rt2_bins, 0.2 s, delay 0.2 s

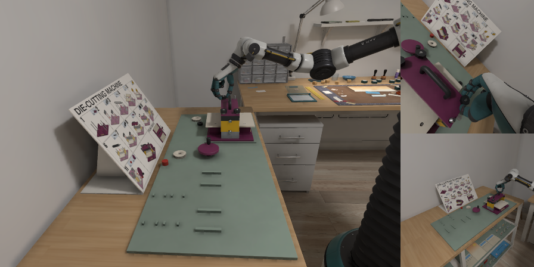R 522 -626 141, -1 1 -100, 96 -29 -1, 20, tips 15 27 124, 25 61 126, 6 64 126, -10 41 66, -21 39 60. Base. Camera 1035 250 455, -37 -82 -44, -90 43 -4

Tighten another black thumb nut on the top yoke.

0 128 128 128 128 128 50 252 129 133 125 127 124 126 128 125 126 128 128 127 128 128 126 128 128 128
